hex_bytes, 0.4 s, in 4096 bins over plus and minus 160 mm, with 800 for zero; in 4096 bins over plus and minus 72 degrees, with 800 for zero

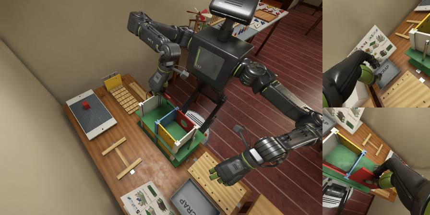R 28 557 484, 25 92 29, -74 38 -56, 1, tips 15 38 125, 24 53 126, 6 55 126, -10 43 56, -22 42 51. L 253 631 123, -1 100 1, 90 1 43, 21, tips 15 -29 124, 24 -64 126, 7 -65 125, -10 -41 66, -22 -39 60. Base. Camera 939, 3 82 57, 100 -4 0

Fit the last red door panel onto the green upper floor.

7C88238228007F57D2FFF800800800800800800800800800800800800800800800800800800800800800C89800800800800800800800800800800800800800800800800800800
